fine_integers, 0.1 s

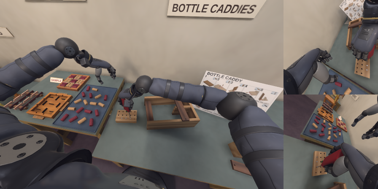R 406 222 203, 0 0 -100, 16 99 0, 36, tips 15 21 124, 21 73 125, 3 71 125, -13 69 121, -27 68 109. L 469 361 312, 0 0 -100, -88 48 0, 58, tips 15 -10 124, 21 -84 126, 4 -83 126, -13 -84 122, -28 -86 109. Base. Head 20 47. Camera 126 28 652, 64 23 -73, 34 -94 0
40577,22188,20324,-2538,-31278,69,3598,1490,2130,12428,2109,7306,12536,331,7149,12484,-1283,6944,12117,-2743,6835,10938,46932,36076,31193,16076,-26971,56,5834,1459,-1018,12419,2090,-8359,12572,392,-8345,12569,-1252,-8415,12155,-2756,-8589,10906,0,0,0,3462,8202

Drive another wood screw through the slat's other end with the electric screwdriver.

40502,22179,22006,-2533,-31301,70,2104,1688,5637,11232,2010,5226,11963,375,6131,12165,-1161,6453,12015,-2735,6876,10936,46875,36042,31227,16078,-26978,59,5900,1471,-946,12418,2086,-8377,12572,395,-8363,12572,-1255,-8397,12154,-2768,-8596,10905,-1,0,2,3460,8202
